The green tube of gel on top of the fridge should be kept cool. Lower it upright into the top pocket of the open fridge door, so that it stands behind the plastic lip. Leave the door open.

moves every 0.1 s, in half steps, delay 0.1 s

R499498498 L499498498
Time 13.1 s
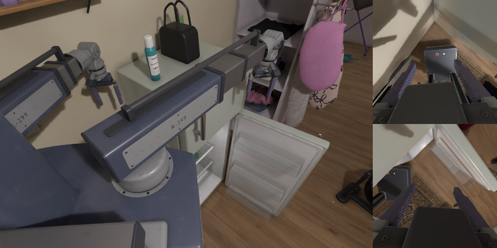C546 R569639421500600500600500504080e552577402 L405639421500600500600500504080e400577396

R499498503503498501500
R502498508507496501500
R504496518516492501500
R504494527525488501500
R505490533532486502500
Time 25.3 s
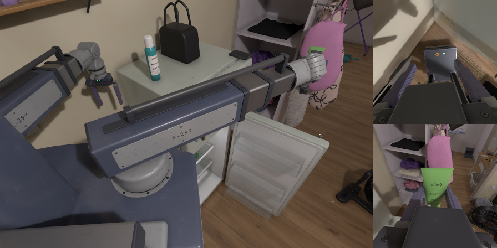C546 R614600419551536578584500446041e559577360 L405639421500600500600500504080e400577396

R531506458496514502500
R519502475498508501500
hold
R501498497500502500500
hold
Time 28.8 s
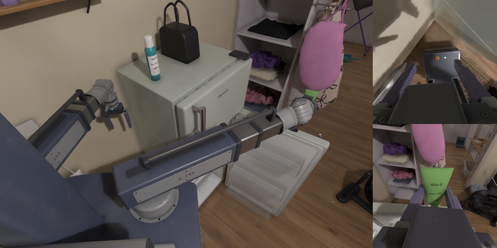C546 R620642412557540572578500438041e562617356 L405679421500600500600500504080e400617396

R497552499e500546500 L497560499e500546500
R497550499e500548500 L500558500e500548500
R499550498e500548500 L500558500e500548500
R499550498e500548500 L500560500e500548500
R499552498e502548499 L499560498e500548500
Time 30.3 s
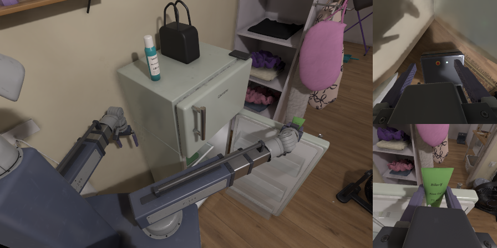C546 R620680412557540572578500438041e562654356 L405717421500600500600500504080e400654396

R499550498e500548500 L500558500e500548500
R499550498e500548500 L499558498e500548500
R498548501e500548500 L499558498e500548500
R498546501e500548500 L498556501e500548500
R498542501e499548498 L498550501e500548500
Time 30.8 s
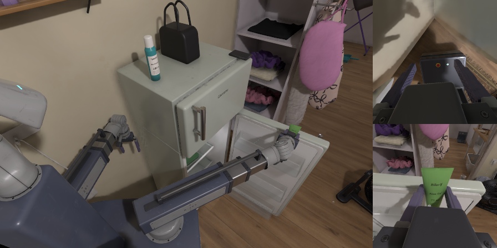C546 R620692412557540572578500438041e562667356 L405729421500600500600500504080e400667396

R499536498e499542498 L500542500e500542500
R499526498e499532498 L499530498e500532500
R499516498e500520500 L499518498e500520500
R499510498e500512500 L500510500e500512500
L500504500
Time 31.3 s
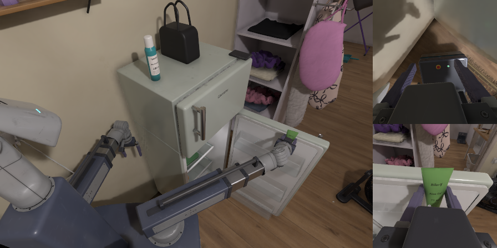C546 R620701412557539572578500438041e561677356 L405739421500600500600500504080e400677396

hold
hold
hold
R500506500e500508500 L498506501e500508500
R500518500e500522500 L500520500e500522500
R498534501e500536500 L499536498e500536500
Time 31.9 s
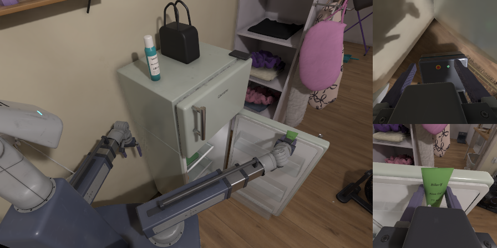C546 R620702412557539572578500438041e561677356 L405740421500600500600500504080e400677396

R498548501e501544502 L499550498e499544498
R500558500e504548503 L498560501e500548500
R499558498e504548503 L500560500e500548500
R499554498e501548502 L500560500e500548500
R497552499e500548500 L499560498e500548500
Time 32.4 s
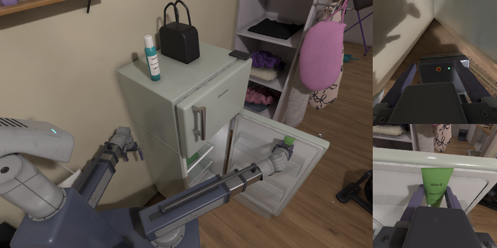C546 R620713412557540572578500438041e562688356 L405751421500600500600500504080e400688396

R500550500e500548500 L500560500e500548500
R500550500e500548500 L500560500e500548500
R500552500e500548500 L500560500e500548500
R497548499e500546500 L497556499e500546500
R497540499e496548497 L497548499e500548500
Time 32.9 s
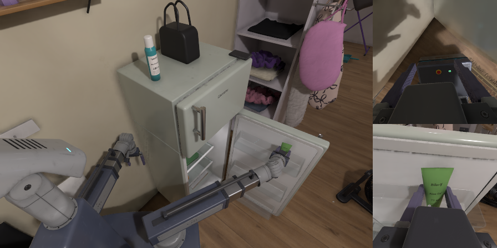C546 R620726412557540572578500438041e562700356 L405763421500600500600500504080e400700396

R499524498e498534496 L500534500e500534500
R500508500
hold
hold
hold
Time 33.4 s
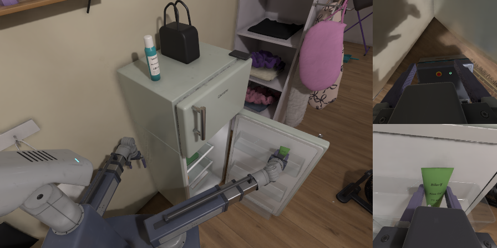C546 R620732412557539572578500438041e561707356 L405770421500600500600500504080e400707396

hold
R499498498
R499500498 L497502499
R499504498 L497504499
R500506500 L500506500
R500506500 L500506500
R500506500 L500508500
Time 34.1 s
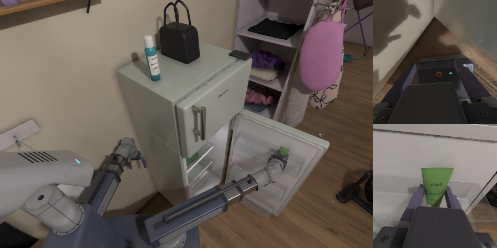C546 R620733412557539572578500438041e561709356 L405771421500600500600500504080e400709396

R497506499 L499506498
R499504498 L500506500
R500498500 L500498500
hold
hold
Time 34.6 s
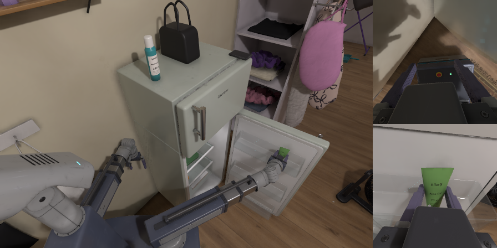C546 R620734412557538572578500438041e561710356 L405772421500600500600500504080e400710396

hold
hold
R499498498500500500524
hold
hold
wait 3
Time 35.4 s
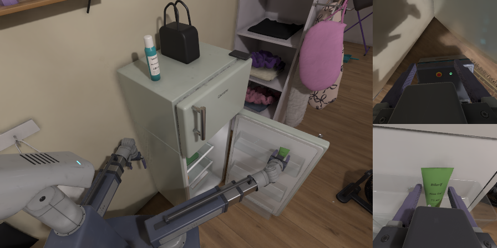C546 R620734412557538572578500438060e561709356 L405772421500600500600500504080e400709396

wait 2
R498496501
R496488495504500498500
R490478489508500494500
R480462472514500489500
R465450455517500485500
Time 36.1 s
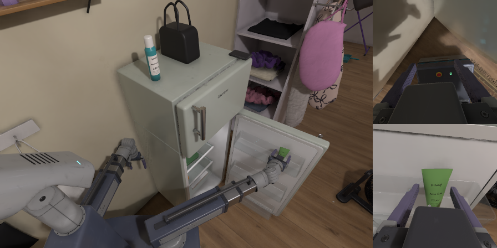C546 R619732411558536573578500438065e560709355 L405772421500600500600500504080e400709396

R450454438516500488500
R444464429513500489500
R445478431
R453490439
R466498457
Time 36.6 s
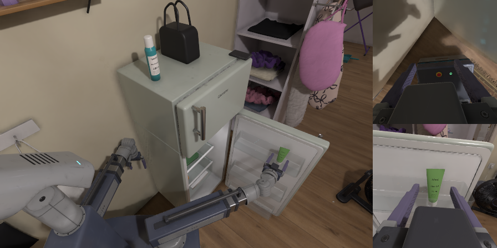C546 R607723396561522577578500438065e546709340 L405772421500600500600500504080e400709396

R478500473
R490500489
R497500495
hold
hold
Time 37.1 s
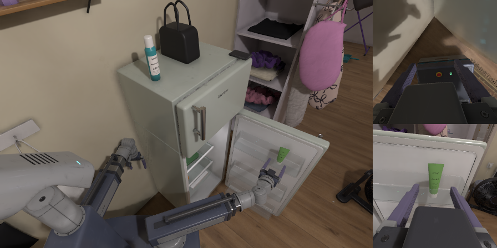C546 R602723390561522577578500438065e540709334 L405772421500600500600500504080e400709396

hold
hold
hold
hold
hold
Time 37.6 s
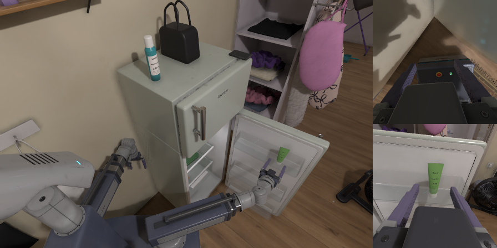C546 R602723390561522577578500438065e541709334 L405772421500600500600500504080e400709396

hold
hold
hold
hold
hold
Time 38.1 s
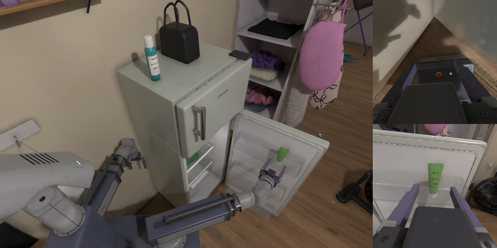C546 R602723390561522577578500438065e541709334 L405772421500600500600500504080e400709396

done
